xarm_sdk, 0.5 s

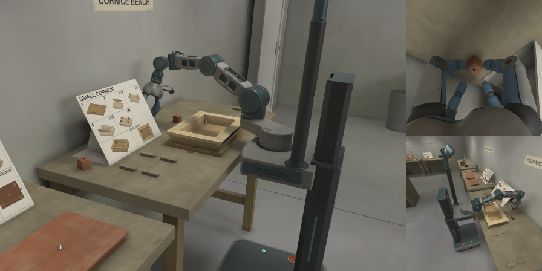R 763 -111 80, 21 16 -97, 12 98 18, 58, tips 0 -38 157, 39 0 157, 0 38 157, -39 0 157. Base. Camera -207 1495 642, 35 -87 -34, -92 -39 5
arm.set_servo_cartesian([763.4, -110.5, 80.2, 169.2, 10.4, 170.9])
arm.set_gripper_position(306)
arm.move_thumb(0.0, -38.3, 157.5)
arm.move_index(38.9, 0.0, 157.2)
arm.move_middle(0.0, 38.4, 157.1)
arm.move_ring(-38.5, 0.0, 157.2)
base.move(0.0, 0.0, 0.0)

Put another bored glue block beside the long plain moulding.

arm.set_servo_cartesian([767.5, -107.0, 63.2, 169.2, 10.5, 170.9])
arm.set_gripper_position(263)
arm.move_thumb(0.0, -33.3, 157.5)
arm.move_index(34.9, 0.0, 157.2)
arm.move_middle(0.0, 34.4, 157.1)
arm.move_ring(-34.5, 0.0, 157.2)
